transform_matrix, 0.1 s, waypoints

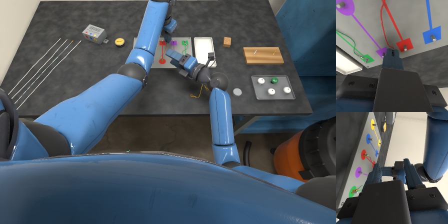R 560 77 116, 54 82 -17, -16 30 94, 50. L 734 125 46, 20 -9 -98, 45 89 1, 3. Camera 89 10 642, 39 7 -92, 17 -98 0
right matrix: -0.825 -0.162 0.541 0.560 0.482 0.296 0.824 0.077 -0.293 0.941 -0.166 0.116; gripper: 0.050
left matrix: -0.868 0.454 0.200 0.734 0.445 0.891 -0.091 0.125 -0.219 0.010 -0.976 0.046; gripper: 0.003

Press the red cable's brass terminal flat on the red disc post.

right matrix: -0.825 -0.162 0.541 0.561 0.482 0.296 0.824 0.078 -0.293 0.941 -0.166 0.115
left matrix: -0.868 0.452 0.205 0.732 0.444 0.892 -0.083 0.135 -0.220 0.019 -0.975 0.044; gripper: 0.000
